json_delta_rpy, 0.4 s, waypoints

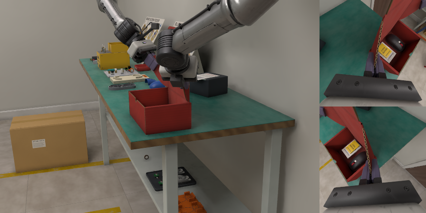R -15 -167 162, 50 58 -64, 76 -65 0, 2. L 20 125 162, 35 -69 -64, -89 -45 0, 2. Base. Camera -491 -1083 395, 38 88 -28, 91 -40 -3

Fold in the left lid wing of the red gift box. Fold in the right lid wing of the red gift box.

{"right": {"position": {"x": -11.9, "y": 14.6, "z": -0.1}, "rotation": {"roll": -0.1, "pitch": 0.1, "yaw": -17.3}, "grip": 0.00}, "left": {"position": {"x": -14.2, "y": -11.1, "z": 0.0}, "rotation": {"roll": -0.1, "pitch": 0.1, "yaw": 17.3}, "grip": 0.00}, "base": {"forward": -0.1, "left": -0.2, "turn_left": 0.0}}
